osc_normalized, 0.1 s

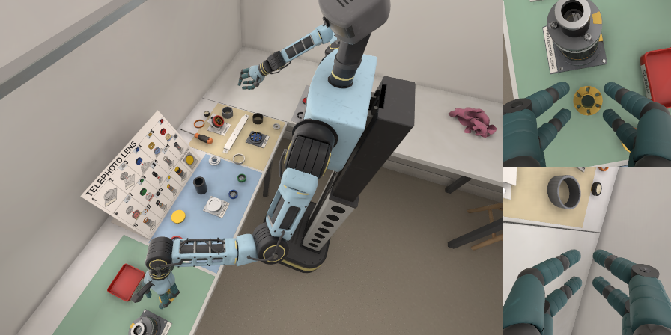R 500 -339 160, 74 8 -67, 64 25 73, 13, tips 19 -15 131, 19 14 131, -19 14 131, -19 -14 131. L 378 642 76, 8 41 -91, 98 -19 0, 38, tips 19 27 131, 19 -28 132, -19 -28 132, -19 28 131. Base. Camera 70 616 937, 21 -52 -83, -93 -37 0

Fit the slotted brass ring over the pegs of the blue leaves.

[0.000, 0.000, 0.000, 0.000, 0.000, 0.000, 0.77, 0.000, 0.000, 0.000, 0.000, 0.000, 0.000, 0.000, 0.000, 0.000, 0.000, 0.000, 0.000, 0.000, 0.008, -0.018, -0.001, -0.005, -0.001, 0.32, 0.000, 0.000, 0.000, 0.000, 0.000, 0.000, 0.000, 0.000, 0.000, 0.000, 0.000, 0.000, 0.000, 0.000, 0.000]
